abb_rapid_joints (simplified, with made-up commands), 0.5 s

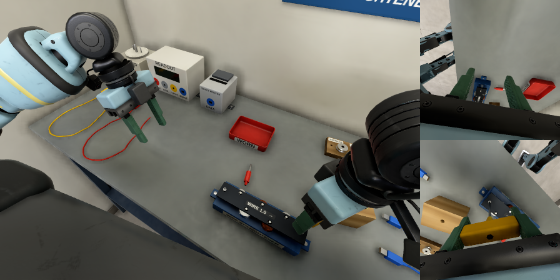R joints 130 35 -99 130 -79 82 -130, 349 -112 143, -1 0 -100, -68 73 1, 75. L joints 82 61 -44 117 100 -99 -48, 419 270 156, -7 -34 -94, 98 -18 -1, 56. Torso joints 429. Base. Camera 174 28 484, 61 23 -76, 36 -93 0
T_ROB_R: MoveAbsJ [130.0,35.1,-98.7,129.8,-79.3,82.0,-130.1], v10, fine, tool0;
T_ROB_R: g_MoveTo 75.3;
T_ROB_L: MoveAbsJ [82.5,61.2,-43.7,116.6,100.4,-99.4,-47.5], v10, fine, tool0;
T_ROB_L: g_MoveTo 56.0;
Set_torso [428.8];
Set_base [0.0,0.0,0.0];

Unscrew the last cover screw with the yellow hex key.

T_ROB_R: MoveAbsJ [130.2,35.3,-97.2,129.3,-77.7,82.8,-150.9], v20, fine, tool0;
T_ROB_R: g_MoveTo 63.6;
T_ROB_L: MoveAbsJ [82.6,61.2,-43.6,116.7,100.5,-99.5,-47.5], v10, fine, tool0;
Set_base [-0.1,0.0,0.0];
